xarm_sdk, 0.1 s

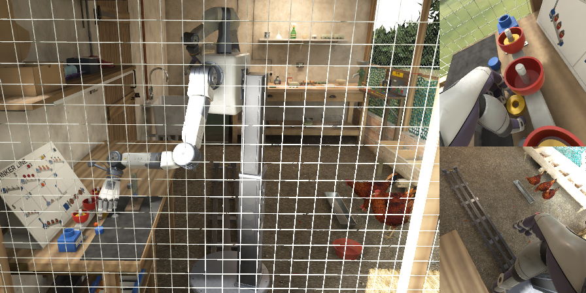R 300 -251 1350, 38 -8 -92, -61 -77 -18, 96, tips 15 -12 123, 21 106 124, 4 106 125, -13 107 122, -28 104 102. L 400 543 866, 21 9 -97, 41 -91 0, 30, tips 15 -16 124, 15 -78 126, 6 -44 74, -10 -40 66, -21 -39 59. Base. Camera -456 1618 1571, 29 -91 -31, -95 -31 1
right.set_servo_cartesian([300.3, -251.3, 1349.7, -168.9, -20.0, -41.9])
right.set_gripper_position(850)
right.move_thumb(15.0, -12.1, 123.1)
right.move_index(21.1, 105.6, 124.2)
right.move_middle(4.0, 106.3, 125.3)
right.move_ring(-12.5, 106.7, 121.6)
right.move_little(-28.1, 104.4, 102.2)
left.set_servo_cartesian([399.8, 543.1, 866.1, 179.9, -13.1, 24.0])
left.set_gripper_position(267)
left.move_thumb(15.1, -15.6, 124.2)
left.move_index(14.8, -78.0, 125.7)
left.move_middle(6.0, -43.6, 74.1)
left.move_ring(-9.6, -40.1, 66.1)
left.move_little(-21.1, -38.9, 59.4)
base.move(0.0, 0.0, 0.0)

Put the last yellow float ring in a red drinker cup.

right.set_servo_cartesian([300.2, -251.2, 1349.7, -168.9, -20.0, -41.9])
left.set_servo_cartesian([399.6, 543.2, 866.1, 179.8, -13.1, 24.0])
left.set_gripper_position(248)
left.move_thumb(15.2, -18.1, 124.2)
left.move_index(14.8, -74.9, 125.2)
left.move_middle(6.0, -43.6, 74.3)
left.move_ring(-9.7, -40.1, 65.7)
left.move_little(-20.9, -38.9, 59.5)
base.move(0.0, 0.1, 0.0)
